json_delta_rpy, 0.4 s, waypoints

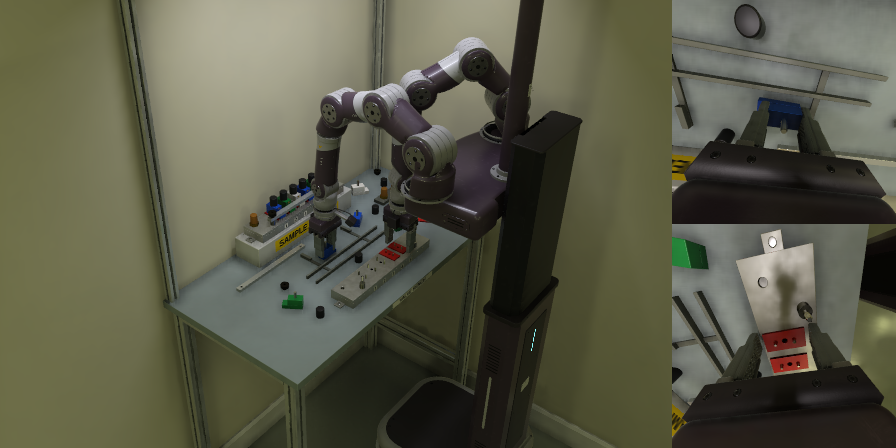R 255 10 47, -1 -1 -100, -100 0 1, 66. L 424 157 31, 1 0 -100, 2 100 0, 41. Base. Camera -790 1575 1382, 53 -64 -56, -77 -64 0

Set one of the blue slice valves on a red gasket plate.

{"right": {"position": {"x": 0.3, "y": -36.6, "z": 44.1}, "rotation": {"roll": 0.4, "pitch": 0.3, "yaw": 0.0}, "grip": 0.77}, "left": {"position": {"x": -40.7, "y": -22.6, "z": 49.4}, "rotation": {"roll": 0.1, "pitch": 0.2, "yaw": -26.7}, "grip": 0.33}, "base": {"forward": 0.2, "left": 0.1, "turn_left": 0.0}}
